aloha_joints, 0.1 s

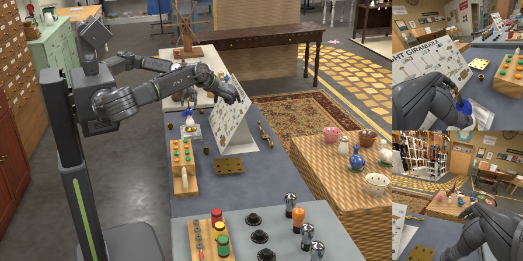R joints 3 112 8 112 99 -49 65, 501 -359 399, 21 44 -87, 90 -44 0, 53, tips 12 -5 104, 12 84 105, 5 37 62, -8 34 55, -18 33 50. L joints 84 57 -95 95 121 -48 -13, 508 163 177, -32 -33 -89, -72 70 0, 38, tips 13 -4 105, 13 -74 105, 5 -36 62, -9 -34 56, -18 -33 50. Torso joints 702. Base. Camera -21 -1568 961, 27 84 -46, 94 -34 -7
[1.464, 1.002, -1.655, 1.666, 2.108, -0.831, -0.224, 0.48, 0.013, -0.004, 0.105, 0.013, -0.074, 0.105, 0.005, -0.036, 0.062, -0.009, -0.034, 0.056, -0.018, -0.033, 0.050, 0.060, 1.954, 0.148, 1.948, 1.732, -0.853, 1.127, 0.65, 0.012, -0.005, 0.104, 0.012, 0.084, 0.105, 0.005, 0.037, 0.062, -0.008, 0.034, 0.055, -0.018, 0.033, 0.050, 0.702, 0.000, 0.000, 0.000]

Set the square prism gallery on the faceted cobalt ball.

[1.486, 1.006, -1.643, 1.673, 2.110, -0.856, -0.202, 0.48, 0.013, -0.004, 0.105, 0.012, -0.075, 0.105, 0.005, -0.037, 0.062, -0.009, -0.034, 0.055, -0.018, -0.033, 0.049, 0.058, 1.955, 0.149, 1.948, 1.733, -0.853, 1.126, 0.65, 0.012, -0.005, 0.104, 0.012, 0.083, 0.105, 0.005, 0.037, 0.061, -0.008, 0.034, 0.055, -0.018, 0.033, 0.049, 0.702, 0.000, 0.000, 0.000]
